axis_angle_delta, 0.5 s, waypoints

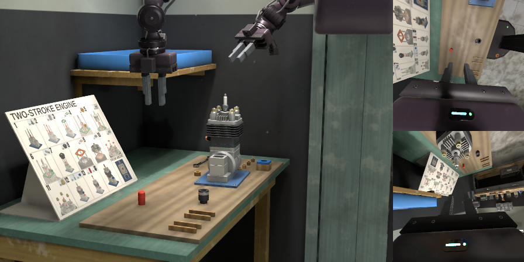R 422 -272 383, 37 72 -59, -89 45 0, 25. L 521 118 292, 1 -11 -99, -100 -5 0, 26. Base. Camera -92 1473 475, 34 -92 -17, -94 -35 0

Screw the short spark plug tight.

right position: 0.5 1.6 -3.1; rotation: -0.64 0.20 0.74 27.8
left position: 0.1 0.0 0.1; rotation: -0.45 -0.75 0.48 0.1
base: 0.0 0.0 0.0
